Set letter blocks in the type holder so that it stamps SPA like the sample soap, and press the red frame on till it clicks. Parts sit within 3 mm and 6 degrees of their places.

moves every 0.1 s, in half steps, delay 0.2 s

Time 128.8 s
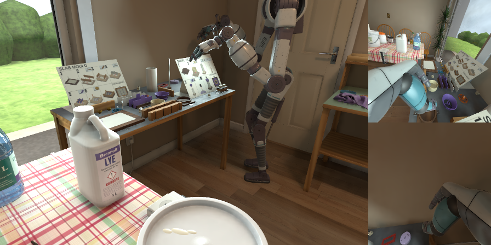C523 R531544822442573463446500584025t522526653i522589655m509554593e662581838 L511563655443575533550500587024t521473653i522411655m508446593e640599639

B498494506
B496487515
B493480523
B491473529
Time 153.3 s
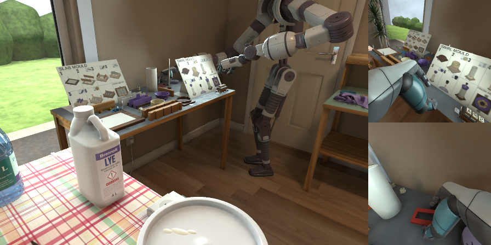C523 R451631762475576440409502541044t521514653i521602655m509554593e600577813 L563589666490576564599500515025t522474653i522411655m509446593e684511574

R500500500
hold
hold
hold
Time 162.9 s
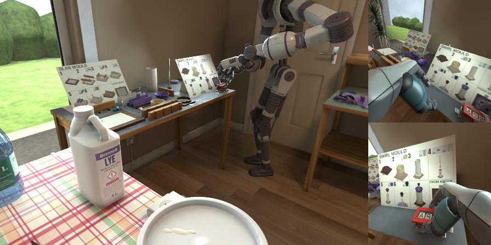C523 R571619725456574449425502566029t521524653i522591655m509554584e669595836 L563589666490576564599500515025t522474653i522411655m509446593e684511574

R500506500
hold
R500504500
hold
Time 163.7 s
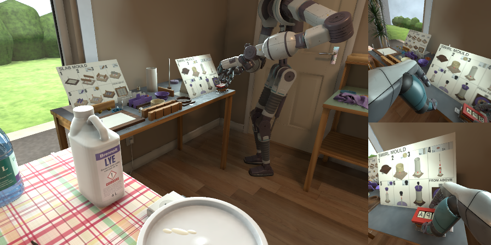C523 R571621725456574449425502566029t522524653i522591655m509554584e669595836 L563589666490576564599500515025t522474653i522411655m509446593e684511574

R500506500
R500506500
R500506500
R500506500
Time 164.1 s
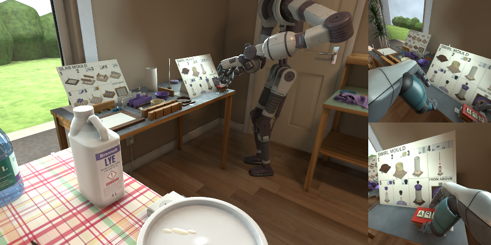C523 R571622725456574449425502566029t522524653i522591655m509554584e670595836 L563589666490576564599500515025t522474653i522411655m509446593e684511574

R500504500
R500504500
R500506500
R498506500
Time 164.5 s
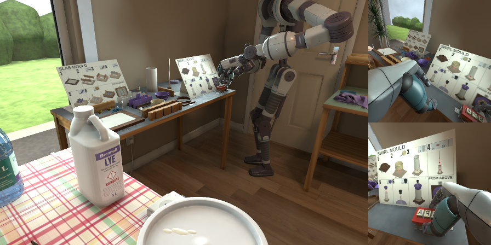C523 R571623725456574449425502566029t521524653i522591655m509554584e670595836 L563589666490576564599500515025t522474653i522411655m509446593e684511574

R498506500
R500506500
hold
hold
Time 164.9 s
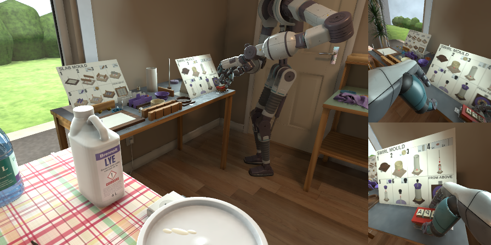C523 R571624725456574449425502566029t522523653i522591654m509554584e670595836 L563589666490576564599500515025t522474653i522411655m509446593e684511574

hold
R498508500t500514497i502488498
R498512500t501526494i504476495m500501500
R500516500t502538489i505465490m500501498
R500516500500500500500i505465489m500501497
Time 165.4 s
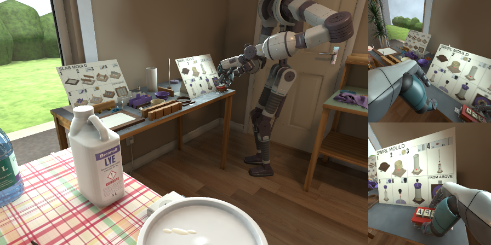C523 R571624725456574449425502566028t522524653i522590654m509554584e670595836 L563589666490576564599500515025t522474653i522411655m509446593e684511574

R500518500t502538489i506465489m500500497
R500520500m500500497
R498520500t502537489i505464488
R496520498
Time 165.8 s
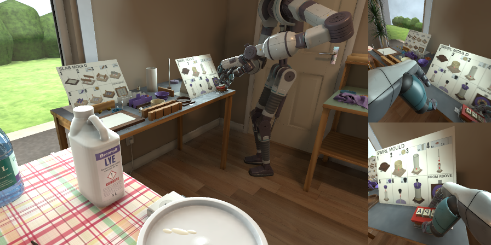C523 R571625725455573448425501566027t524525653i524590654m509555581e671595836 L563589666490576564599500515025t522474653i522411655m509446593e684511574

R498520498
R498520500
R498520500
R498522500
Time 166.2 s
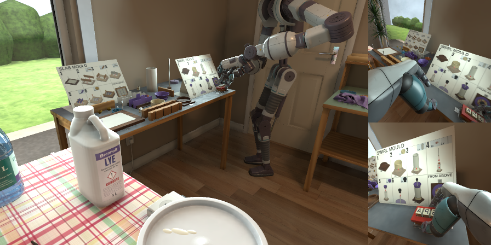C523 R571626725455573448425501566027t524525653i522589654m509555579e671595836 L563589666490576564599500515025t522474653i522411655m509446593e684511574

hold
hold
hold
R498508500t500519496i503481496
R498514498t499500500i500499500
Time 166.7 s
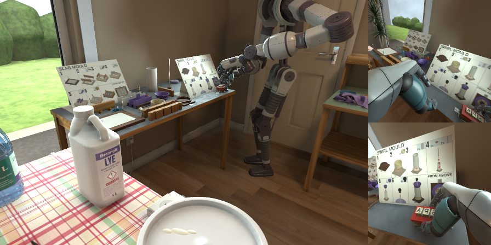C523 R571626725456573448425501566027t525525653i522589654m509555579e671595837 L563589666490576564599500515025t522474653i522411655m509446593e684511574

R496514498t500499500i500501500
R498506498
R498496498t500501500i500501500
R498492498t500501500
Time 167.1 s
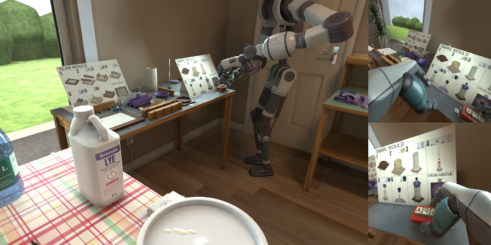C523 R571627725456574449425501566031t525522653i522591654m509555579e671595836 L563589666490576564599500515025t522474653i522411655m509446593e684511574

Rt500496500i499504500m500500501
R500496500t498492500i499510500m500499507
R502486502t497489499i499512500m500500507
R504472502t498494500i500507500m500500508e496498504
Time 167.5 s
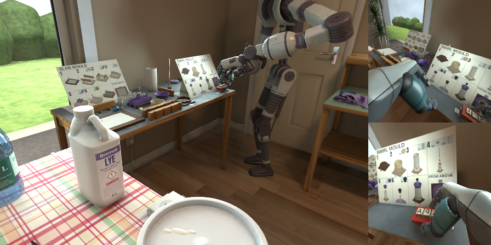C523 R571625725456574449425501566035t525520653i522594654m509555580e671596835 L563589666490576564599500515025t522474653i522411655m509446593e684511574

R505460506m500500507e493496509
R509454513500498500500t499501500m500500506e495494516
R516454525502494498500t499501500
R523456538504490498500
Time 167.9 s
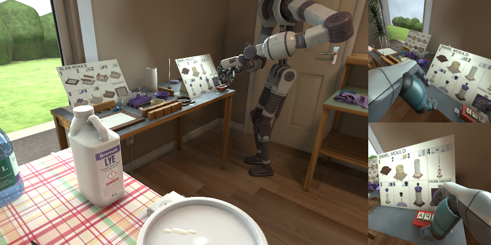C523 R572618726456573448425502566047t522512653i521603654m509554590e671595836 L563588666490576564599500515025t522474653i522411655m509446593e684511574

R530454549502486500500
R535456555500482500500e506454593
R538458551500484500500e504450591
R538462544500486500500e509452577
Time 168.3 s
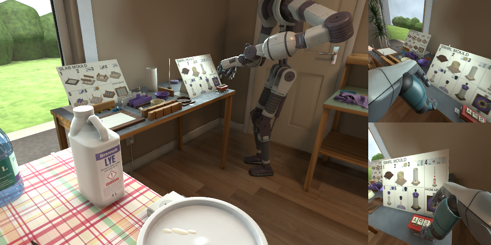C523 R577608735461575446420501560046t521512653i521603654m509555593e672591847 L563589666490576564599500515025t522474653i522411655m509446593e684511574

R531470533498490500500e511462557
R522482524e509474539
R511492511500498498500e504488518
Re500496504
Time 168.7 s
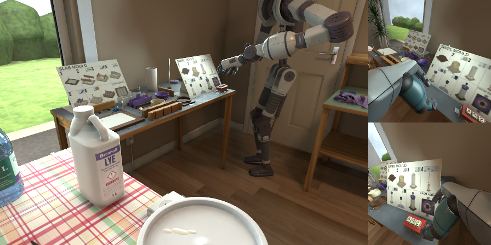C523 R585601744466574443415501552046t521512653i521603654m509555593e673581864 L563589666491576564599500515025t522474653i522411655m509446593e684510574

hold
hold
hold
hold
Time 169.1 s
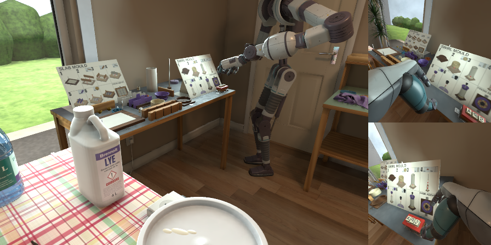C523 R586600745467575443414501552046t521512653i521603654m509555593e674579866 L563589666490576564599500515025t522474653i522411655m509446593e684511574

hold
hold
hold
hold
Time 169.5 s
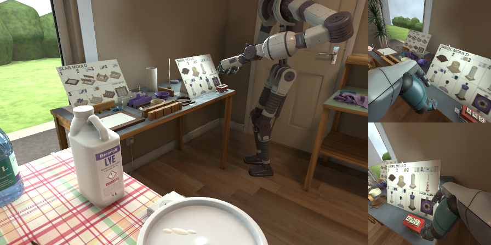C523 R586600745467575443414501552046t521512653i521603654m509555593e674579866 L563589666490576564599500515025t522474653i522411655m509446593e684511574

hold
hold
hold
hold
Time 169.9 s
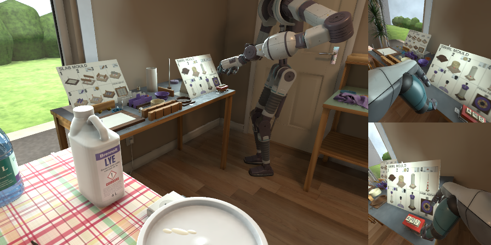C523 R586600745467575443414501552046t521512653i521603654m509555593e674579866 L563589666490576564599500515025t522474653i522411655m509446593e684511574

done
